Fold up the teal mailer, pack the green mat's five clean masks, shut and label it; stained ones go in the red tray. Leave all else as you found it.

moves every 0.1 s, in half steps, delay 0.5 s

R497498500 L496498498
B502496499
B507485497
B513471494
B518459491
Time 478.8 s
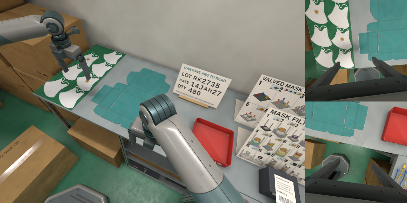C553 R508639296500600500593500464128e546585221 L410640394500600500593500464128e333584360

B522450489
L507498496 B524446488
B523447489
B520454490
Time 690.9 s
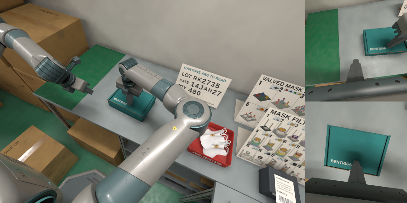C553 R480669372496600502590505457000e536593304 L429652376518590540591500459000e347586395

R622480406504466486500 L593512534464508494500
R622480406503466485505 L606514537457510492500
R624480405503468485500 L610512539455510490500
R622482406503468485504e541510365 L610510539457510489500
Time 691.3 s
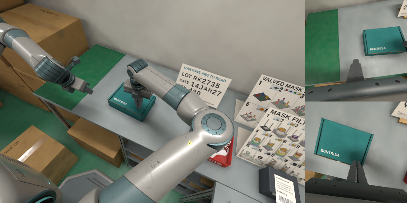C553 R496662360501600505595500470004e545588292 L430652375518590540591500459000e347585395

R622486406504468486500e534514360 L610510539457510489500
R622488406504466486505e528516355 L610508539457510489500
R622492406504466486500e519520357 L610508539457510489500
R621494405503466485504 L610508539457510489500
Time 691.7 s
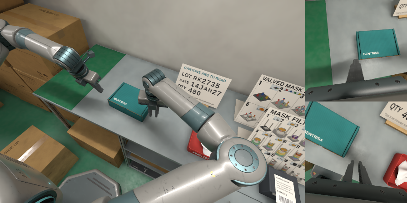C553 R515659346507599508599494488018e555587271 L443654381522595521589489456000e348590396

R622494406504466483500 L609506537457510489500
R621494405504466483505 L603506537458508490500
R622494406504466483500 L574504524470506491500
R621494405503466485504 L541502512
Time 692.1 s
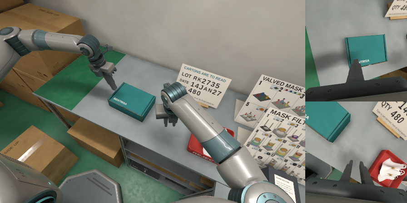C553 R535657332512598513599487506027e562589249 L461655387527596496586474456000e356597397

R620494406504466486500
R618492407506466485504
R620492406506468485500
R621494408504468483505
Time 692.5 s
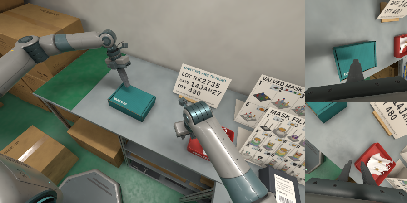C553 R557656316518597519594478526036e563596220 L479657394531590470582459460000e375607395

R622494406504466483500
R621494408504466483504
R620492406504466483500
R620492406504466483505
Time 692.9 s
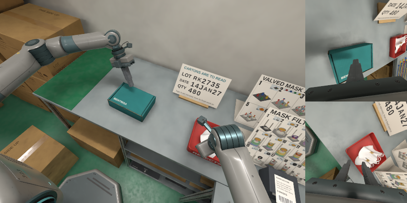C553 R576656302521595525586470541044e559602200 L481657394532589468581456461000e377608394

R620492406504466483500
R620494406506466485504
R621492408506466485500
R620492406504468483505
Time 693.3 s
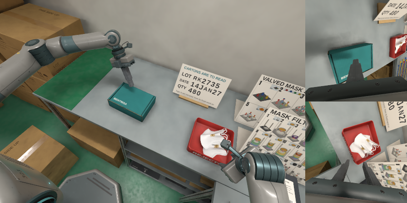C553 R596655288522592532575463555053e554607186 L481657394532589468581456461000e377608394

R618492407504468483500
R618494407504468483504
R613504411504468483500
R603514420506470485504
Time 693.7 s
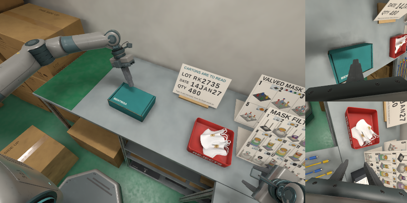C553 R612655275523590538562457565062e551608180 L481657394532589468581456461000e377608394

R571514441
R538508468501488492500
hold
hold
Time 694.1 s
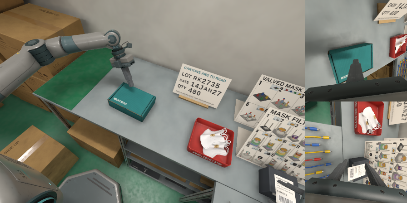C553 R632654261522587544546451574071e550608179 L481657394532589468581456461000e377608394

hold
L497498500
hold
hold
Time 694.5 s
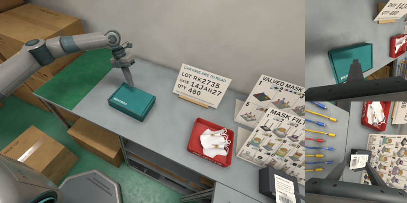C553 R643657252521585549535447577075e552607182 L481657394532589468581456461000e377608394

hold
hold
R496496501 L494498499
hold
R496496501 L494496499
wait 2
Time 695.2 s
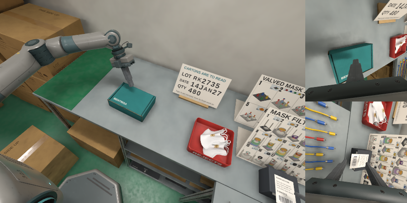C553 R643657252522585548534447578075e552607182 L481657395532589468581456461000e377608394

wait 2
R514520507
R528546515500500500495
R535568526
R531572534
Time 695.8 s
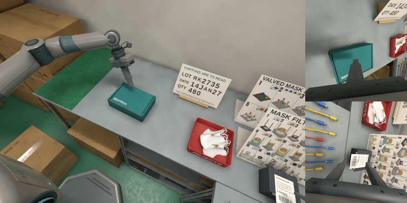C553 R643656253522585548534447578075e552607182 L481657395532589468581456461000e377608394

R522560536
R515538534 L496498498
R509508524
R504480515
R499466506
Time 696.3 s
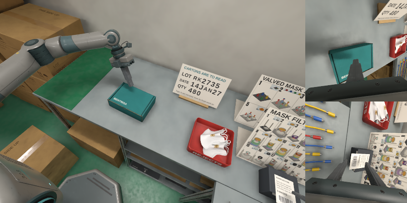C553 R646662255521585548534447578070e554607187 L481657395532589468581456461000e377608394

R497460500500500500494
R495468497
R495476494500500500478
R492486491
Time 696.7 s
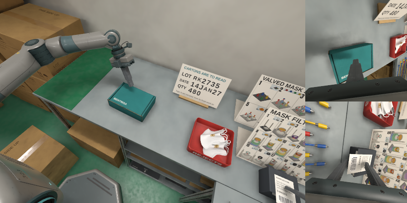C553 R650670260521585548534447578070e557607193 L481657395532589468581456461000e377608394

R494494492502500499478
R493498488
R491500486
R491500489500500500500
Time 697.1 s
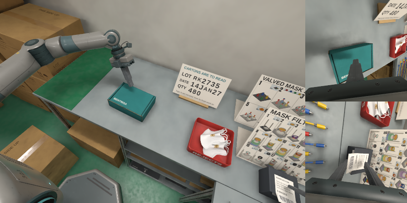C553 R650665261521585548534447578064e557607194 L481657395532589468581456461000e377608394

hold
hold
R496498498500500500480
hold
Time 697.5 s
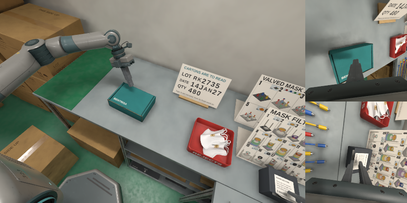C553 R650664259522585548534447578020e556607192 L481657395532589468581456461000e377608394

hold
hold
R497494500
R497488500
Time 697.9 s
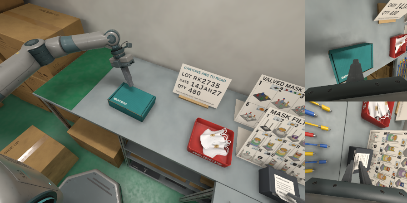C553 R649665258522585548534447578020e556607191 L481657395532589468581456461000e377608394

R496474498
R494446492
R491418486
R489396481
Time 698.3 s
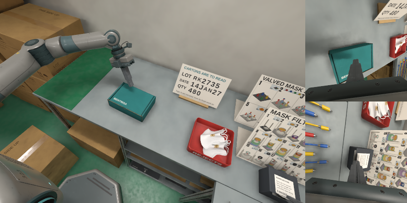C553 R649665258522585548535447577000e556607191 L481657395532589468581456461000e377608394

R489392483
R490420488
R495452494
hold
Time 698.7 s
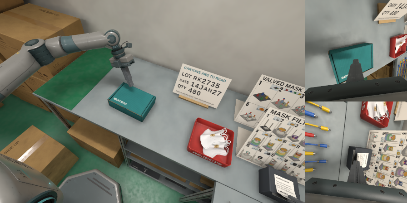C553 R649660258521585548534447577000e556606190 L481657395532589468581456461000e377608394

hold
R496496498
hold
R490496503
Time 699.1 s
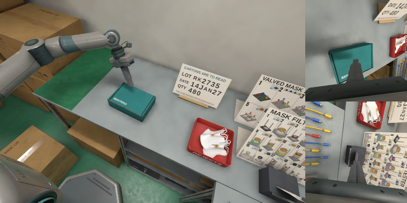C553 R648647255522585549534447577000e555605190 L481657395532589468581456461000e377608394

R462496529
R426496558
R399494581500502500500
R385494593
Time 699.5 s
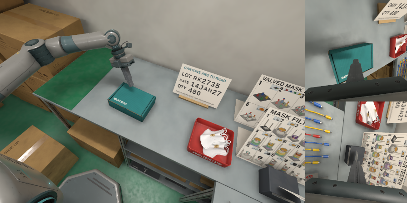C553 R648645255522585548534447578000e556604190 L481657395532589468581456461000e377608394

R380494597
R377494596
R377494599501500502500
R377494596
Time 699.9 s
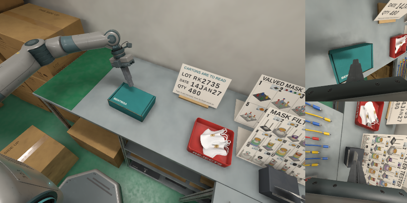C553 R644645258522585548534447577000e554605188 L481657395532589468581456461000e377608394

R377494596
R379494598501500502500
R379494598
R379496598501502502500
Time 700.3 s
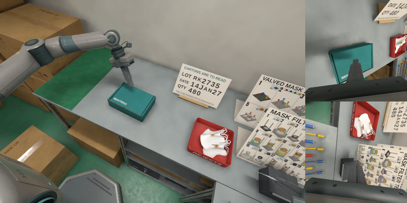C553 R626644273523585548535447577000e552606182 L481657395532589468581456461000e377608394

R379494595
R379494595
R379494595500500500500
R379496598500500500500
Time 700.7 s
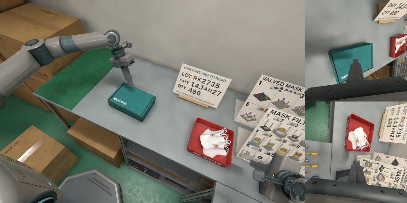C553 R608644288523585548536447577000e552606183 L481657395532589468581456461000e377608394

R380494597
R380494597e528468599
R379494595e526454606
R377494596500502500500e525454617
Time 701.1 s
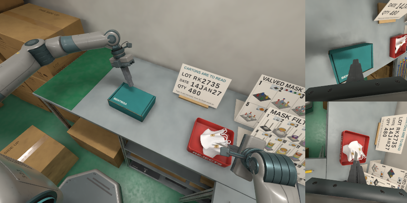C553 R587643305523585548537447576000e556605192 L481657395532589468581456461000e377608394

R377494596e521458628
R380494597
R380496597
R379496595
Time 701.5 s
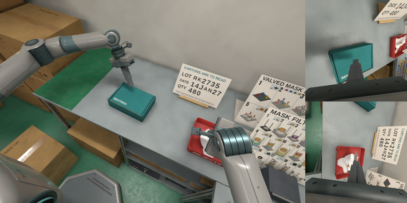C553 R568643320523585547537447576000e561601207 L481657395532589468581456461000e377607394

R379496595501502502500e491468653
R379494595
R380494597
R380494597
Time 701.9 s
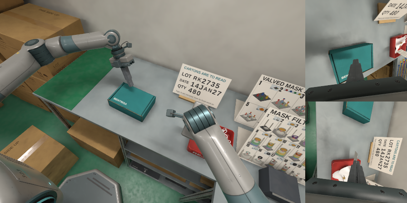C553 R552642333524585547538447576000e563596222 L481657395532589468581456461000e377608394

R379496598
R379496595e444480655
R379494595e433476651
R380498594502502499500
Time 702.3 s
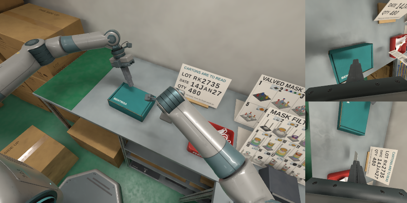C553 R531642350524585547539447576000e562590251 L481657395532589468581456461000e377608394

R391516585
R407538572
R436548545
R463548521
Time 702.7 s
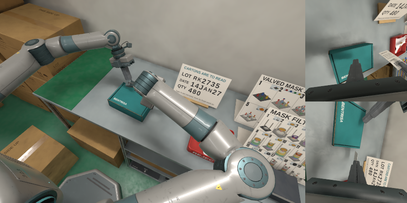C553 R515642363524585547539447576000e556588269 L481657395532589468581456461000e377608394

R478540492
R482536476 L505500493
R482534466 L538510477
R482536466 L572524458
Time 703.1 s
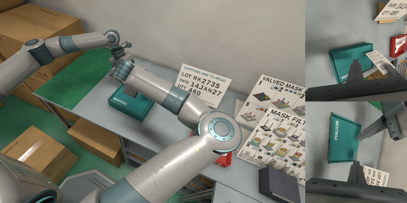C553 R497645378525585547539447575000e544587293 L481657395532589468581456461000e377608394

R484540469 L592544445
R486546470 L591558443
R488548476 L564558458
R488546482e499526506 L534550475e537526485
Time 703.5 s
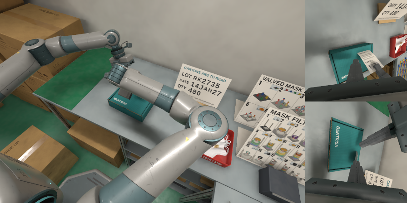C553 R493652378525585547539447575000e543591295 L481657395532589468581456461000e378608394

R490534488 L511532488
hold
hold
hold
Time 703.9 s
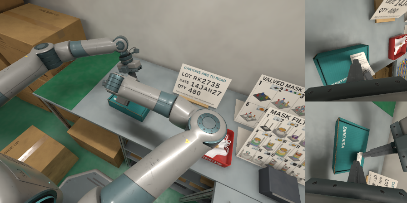C553 R491657374525585547539447575000e544594295 L493663388532589467581456461000e388611391

hold
L499500498
R498496501
R502492506
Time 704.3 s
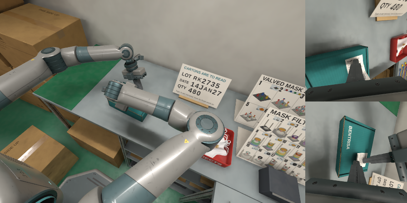C553 R489664372525585547539447575000e544597295 L497669385532589468581456461000e392614389

R503488510500500500520
R496492495
R484500474
R471508449
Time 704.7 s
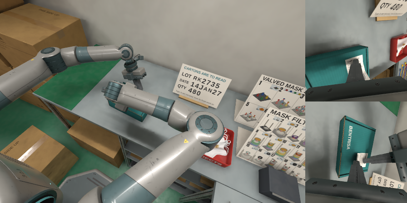C553 R489664372525585547539447575000e544597295 L497669385532589468581456461000e392614389

R469506432
R492486418
R527464410 L497498497501500502500
R566452417e557468396 L496486493512498505500
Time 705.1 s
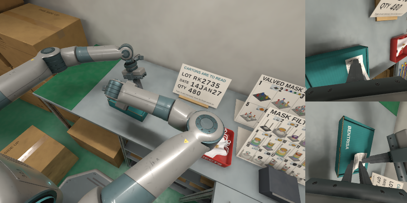C553 R489663372525585547540447575020e544596295 L497669385532589468581456461000e392614389

R595452427 L493476485524498514500
R611456439 L483474464535498520500
R621460449 L475486448539498525500
R625462453 L475512451535498526500e540452482
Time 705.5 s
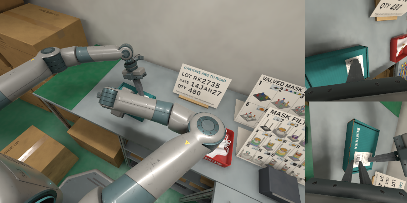C553 R487662360525584547539446575020e546596292 L497669385532589468581456461000e392614389

R628464457 L482532466526500525500e551472476
R627464459 L490532482515500518500
R621466462 L494518492507500512500
R588474471 L491490492505500509500
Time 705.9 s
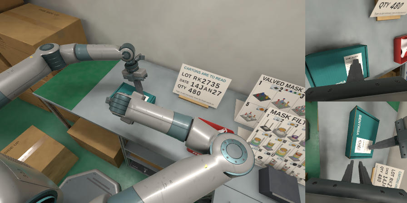C553 R501656351525585547539447575020e554593276 L496666382526594479584467457000e393609389

L486472486505500509500
L475468466505500509500
L468478452505500509500
L469506450504500507500
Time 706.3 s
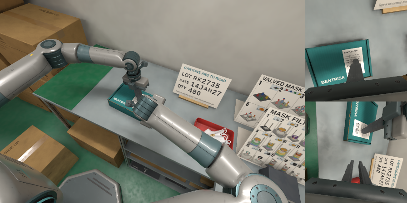C553 R524650344524585547540447575020e562593248 L494670377513599493587485454000e400602386

L476530465
L486532480
hold
hold
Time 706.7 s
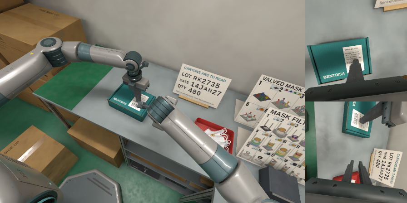C553 R530648342524585547540447575020e563594242 L492667374509599496588490453000e401599385

hold
R497498500500500500527 L492464499e497480500
R497498500500500500540 L483430501498500501510e490456500
R497496500500500500540 L465406508500500500508
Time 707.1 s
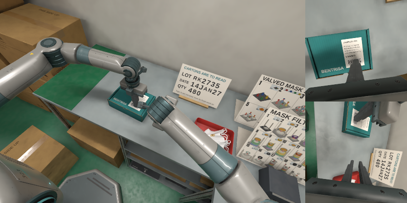C553 R530648342525585547540447575020e563594242 L489671369506600497588493453000e400600385

R496496498500500500540 L443408513500500500538
L429420517
L420430520500500500540
L419434521498500501540
L422440518498500501540
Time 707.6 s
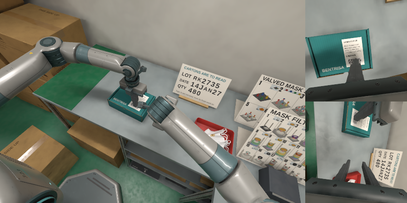C553 R530648342525585547540447575060e563594242 L488667369506600497588493453000e400598385

L442456512498500501540
L465474505500500500523
hold
hold
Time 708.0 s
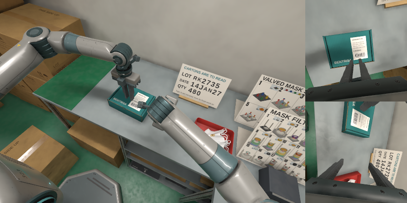C553 R530648342525585547540447575100e563594242 L479654371507600497588493453037e391590388

hold
hold
hold
hold
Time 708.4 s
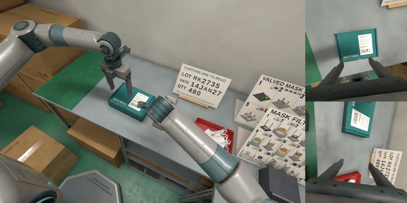C553 R530648342525585547540447575100e563594241 L469646373506600497588493453100e381586391

L497498500
hold
hold
hold
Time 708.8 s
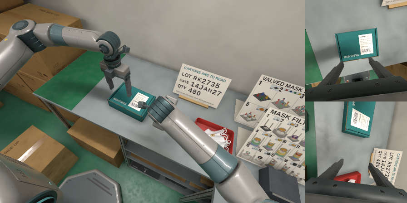C553 R530648342525585547540447575100e563594242 L469646373506600497588493453100e381586391

hold
hold
hold
hold
